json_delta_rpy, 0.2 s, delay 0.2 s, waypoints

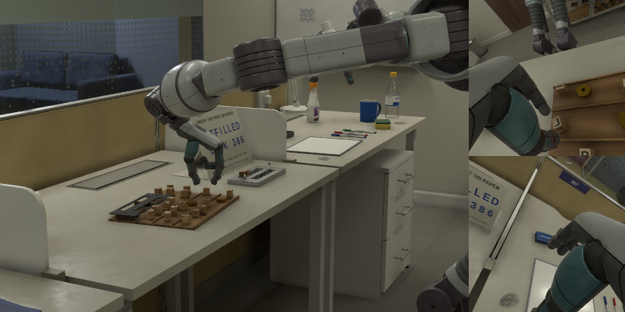R 647 -249 288, 0 0 -100, 100 0 0, 119, tips 21 -14 152, 30 130 154, 6 130 155. L 694 394 56, 0 0 -100, 77 64 0, 14, tips 21 -34 153, 23 -82 155, 8 -54 93. Base. Camera -602 2032 555, 58 -79 -20, -81 -59 0

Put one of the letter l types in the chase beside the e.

{"right": {"position": {"x": 0.0, "y": 0.1, "z": 0.0}, "index": {"index_x": 0.0, "index_y": -0.1, "index_z": 0.0}}, "left": {"position": {"x": -6.8, "y": 2.5, "z": -20.0}, "rotation": {"roll": 0.1, "pitch": 0.0, "yaw": 0.0}, "thumb": {"thumb_x": -0.1, "thumb_y": 0.6, "thumb_z": 0.0}, "index": {"index_x": -0.1, "index_y": 0.3, "index_z": 0.0}, "middle": {"middle_x": -0.2, "middle_y": 0.0, "middle_z": -0.7}}, "base": {"forward": 0.0, "left": 0.1, "turn_left": 0.0}}
